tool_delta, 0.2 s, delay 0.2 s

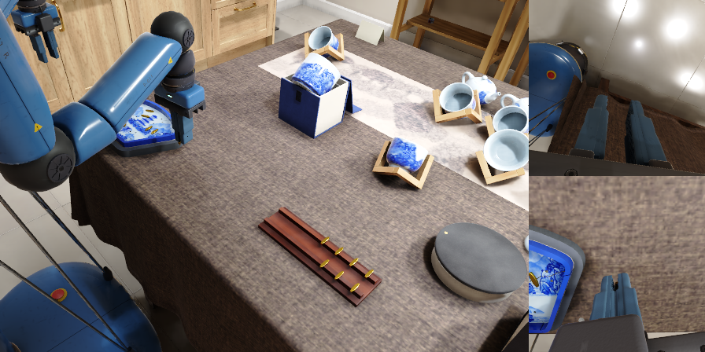R -149 539 730, 1 100 0, 81 -1 -59, 5. L -552 526 1048, 0 100 0, 57 0 82, 22. Base. Camera 1383, 3 66 75, 100 -4 0

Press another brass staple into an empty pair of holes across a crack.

R516416509501500495495 L500500500 B500500500
